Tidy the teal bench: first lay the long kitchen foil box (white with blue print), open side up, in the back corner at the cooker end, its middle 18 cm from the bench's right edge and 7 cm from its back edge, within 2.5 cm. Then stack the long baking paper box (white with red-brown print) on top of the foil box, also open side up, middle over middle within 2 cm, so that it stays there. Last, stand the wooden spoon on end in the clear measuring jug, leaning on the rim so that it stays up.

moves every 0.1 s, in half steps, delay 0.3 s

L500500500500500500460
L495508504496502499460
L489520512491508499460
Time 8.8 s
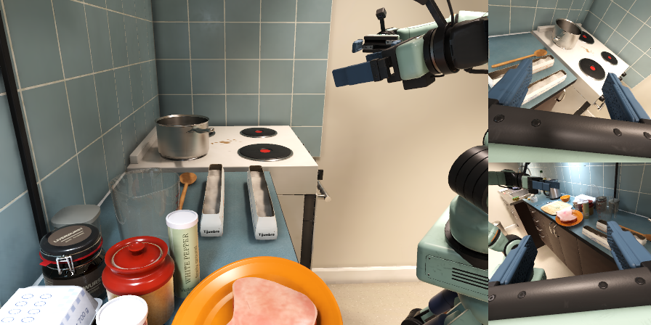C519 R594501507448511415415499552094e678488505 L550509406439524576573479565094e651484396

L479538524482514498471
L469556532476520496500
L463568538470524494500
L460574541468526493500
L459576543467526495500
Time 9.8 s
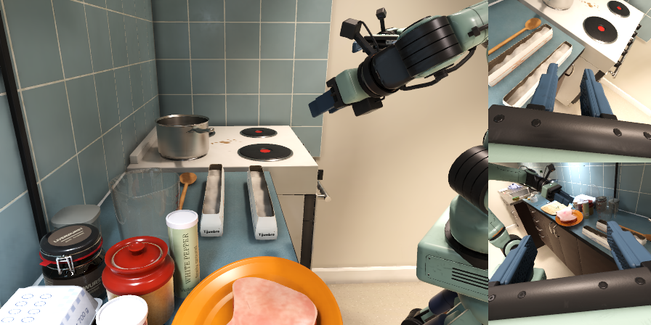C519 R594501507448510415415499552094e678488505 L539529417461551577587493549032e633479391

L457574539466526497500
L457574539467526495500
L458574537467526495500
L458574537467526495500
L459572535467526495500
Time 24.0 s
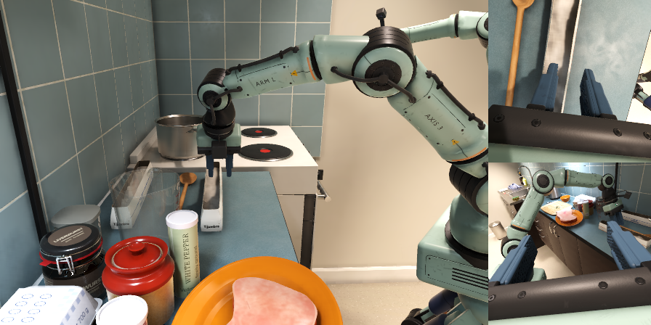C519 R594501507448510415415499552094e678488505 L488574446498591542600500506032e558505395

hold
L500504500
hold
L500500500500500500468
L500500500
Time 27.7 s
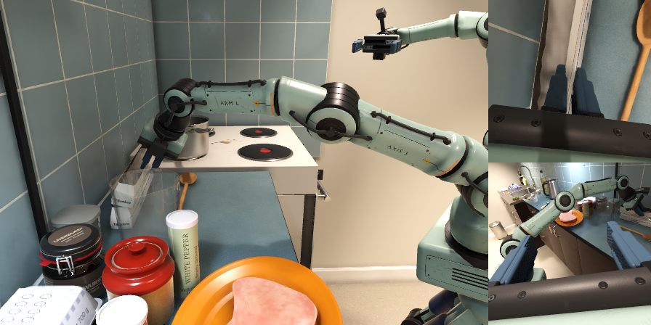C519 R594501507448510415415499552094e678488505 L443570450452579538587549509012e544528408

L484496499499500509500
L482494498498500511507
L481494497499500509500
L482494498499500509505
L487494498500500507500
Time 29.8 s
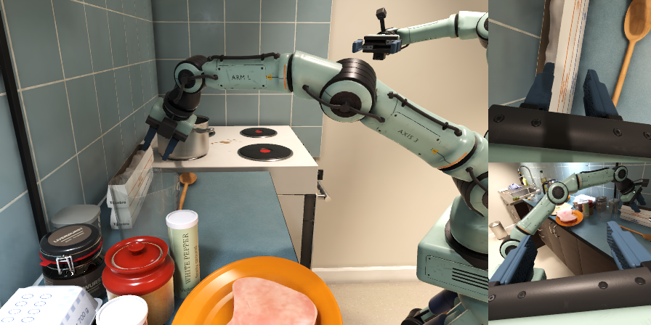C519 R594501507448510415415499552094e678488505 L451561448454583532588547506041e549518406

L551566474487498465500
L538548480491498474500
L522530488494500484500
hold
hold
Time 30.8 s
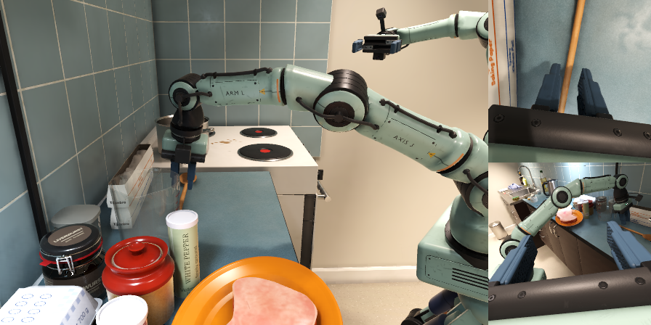C519 R594501507448510415415499552094e678488505 L466578440485597520599514504026e546522407

L494538498
L498520499500498500474
hold
hold
hold
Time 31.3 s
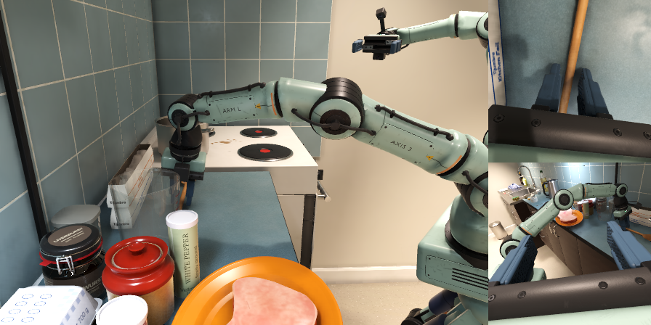C519 R594501507448510415415499552094e678488505 L464589440486597520599514504026e545526407

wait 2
L506482502
L516466501497502501500
L535456505495504504500
L552460501489506505500
L548454494484510509500
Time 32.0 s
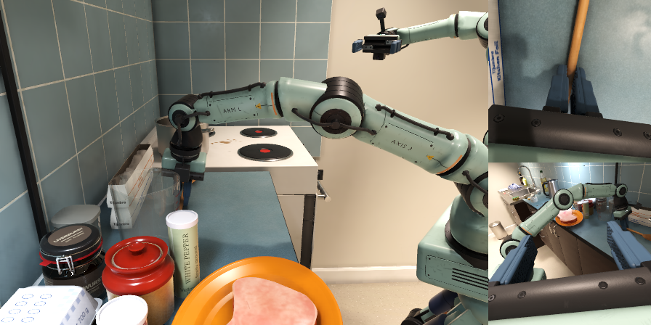C519 R594501507448510415415499552094e678488505 L465588440485597520599514505010e545526407

L531440480479514510500e536444490
L513424470472520513500
L507414464468522515500
L507408461467524517500
L507406461467524517500
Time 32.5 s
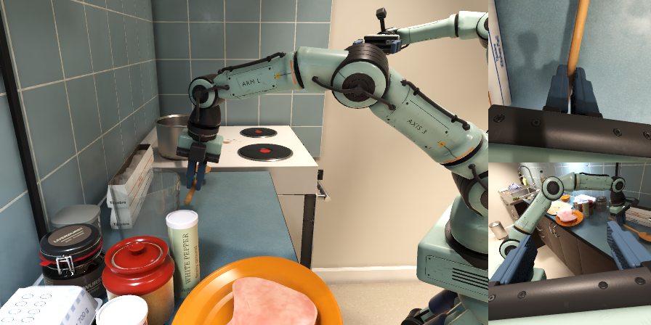C519 R594501507448510415415499552094e678488505 L473577439481597511598520496010e553511405

L504406459466524515500
L497406457464524517500
L491406453466524518500
L487406451467526517500
L482406447467526517500
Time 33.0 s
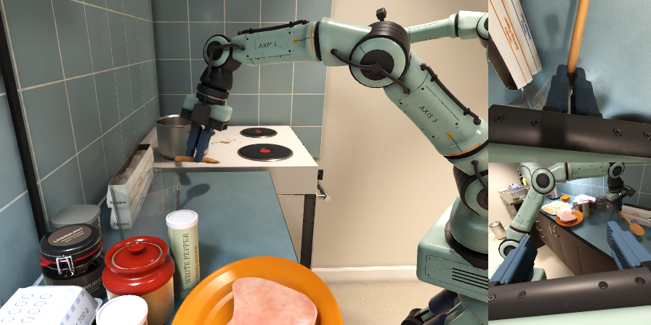C519 R594501507448510415415499552094e678488505 L474557430469595491592528472010e560502404

L477406444467526517500
L470406441466526518500
L465406438466526518500
L459406436466526518500
L455408434467524517500
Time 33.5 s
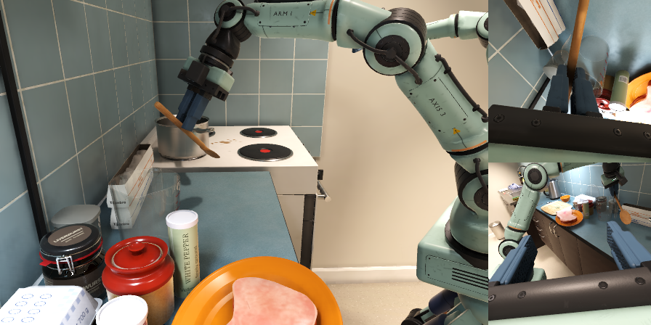C519 R594501507448510415415499552094e678488505 L471536418453585475580529447010e566497403

L452412432467524517500
L452416432466526518500
L451424429468526519500
L454432428468526519500
L454446428467524517500
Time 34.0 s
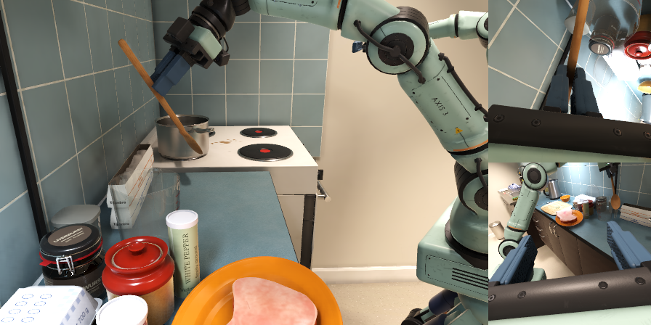C519 R594501507448510415415499552094e678488505 L461516404438571466564521426010e566496402

L454456433467522517500
L460468444474518514500
L471478457481514511500
L483488474488510507500
hold
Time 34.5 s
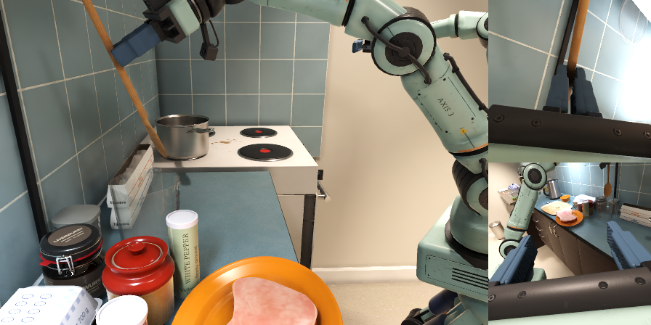C519 R594501507448510415415499552094e678488505 L451503388423552464547508412010e566497398

hold
hold
L500522500501498498500
L498548499503498495500
L495584497506500492500
L493608496508500488500
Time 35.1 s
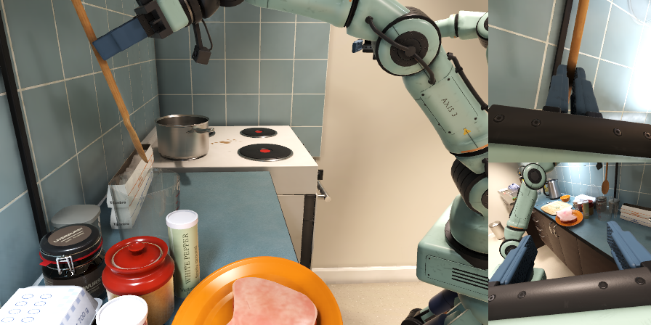C519 R594501507448510415415499552094e678488505 L448501384419547465542504409010e566497396

L493626493510500485500
L493630496510500485500e486514486
L493618496509500487500
L495600497508500488500
L495578497507500490500
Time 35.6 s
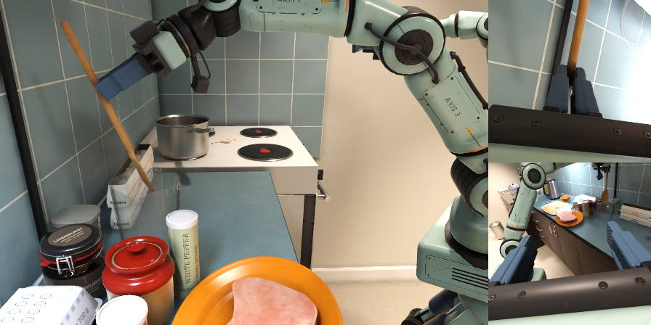C519 R594501507448510415415499552094e678488505 L447518383422553466542505410010e566497394

L497566498507500490500
L497554498506500492500
L498548499504500493500
L500532500503500495500
L500516500502500497529
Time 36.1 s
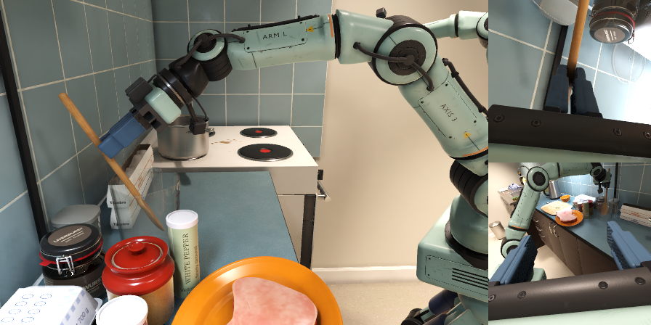C519 R594501507448510415415499552094e678488505 L446540382428562470543506410010e563500392

hold
hold
hold
hold
hold
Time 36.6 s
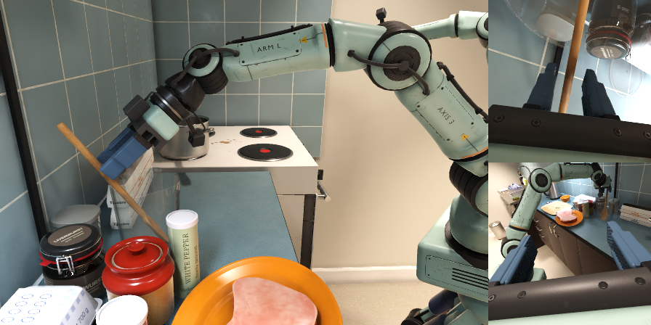C519 R594501507448510415415499552094e678488505 L445546382430565471543507410039e561502392

L514488504
L528472512500500500540
L549446521499500502540
L561430524499500502540
L564420526500500500519
L561422524
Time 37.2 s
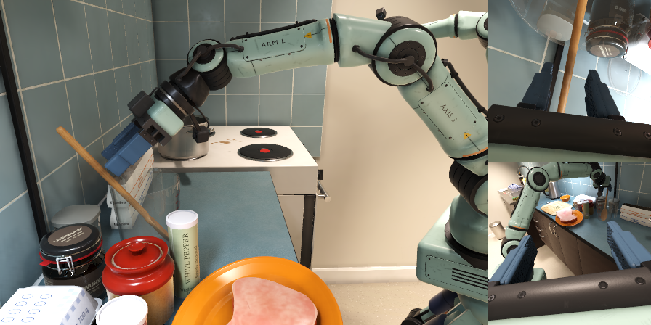C519 R594501507448511415415499552094e678488505 L448544383430565471543507410060e563500392

L549434521
L538450516
L522472507
L509488504
hold
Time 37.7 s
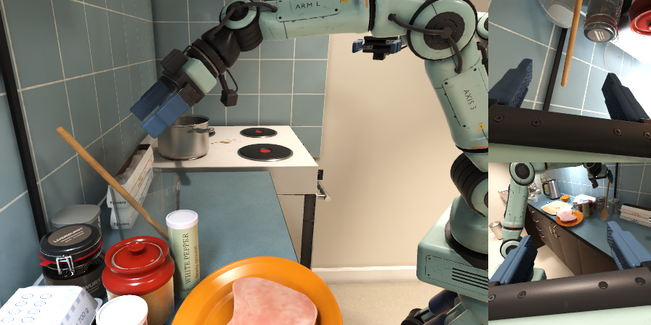C519 R594501507448510415415499552094e678488505 L461528389430565471543507410094e575491391

hold
hold
hold
hold
hold
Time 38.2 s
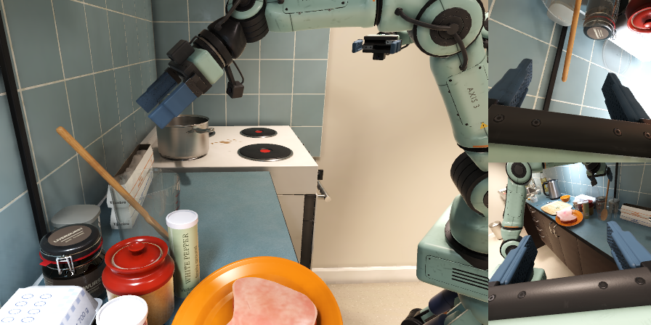C519 R594501507448510415415499552094e678488505 L463525389430565471543507410094e578489391

hold
hold
hold
hold
hold
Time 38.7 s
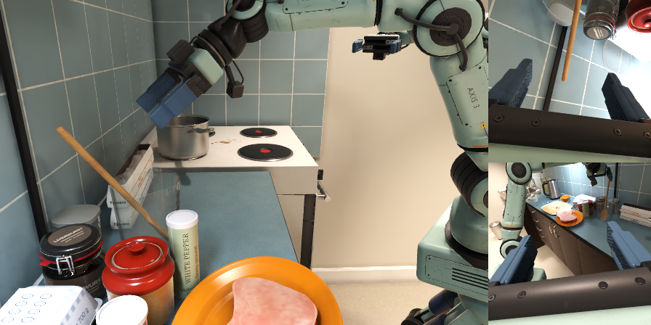C519 R594501507448510415415499552094e678488505 L463525389430565471543507410094e578489391

done
